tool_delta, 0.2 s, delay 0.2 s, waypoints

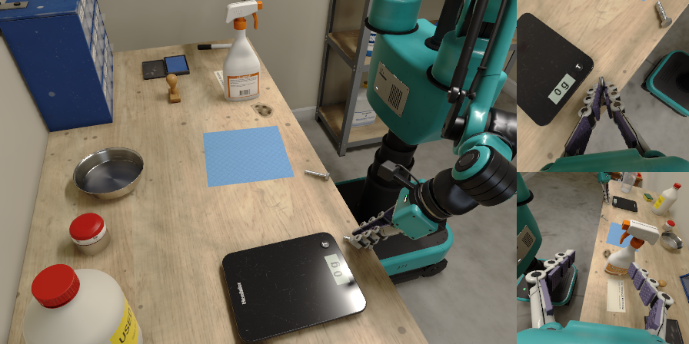R 13 366 1088, 20 57 -79, -97 0 -25, 100. L 195 584 435, -47 85 23, 43 -1 90, 8. Camera 615, 0 69 72, 100 0 0

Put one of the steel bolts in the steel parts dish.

R500500499500500500500 L553496493502501499492
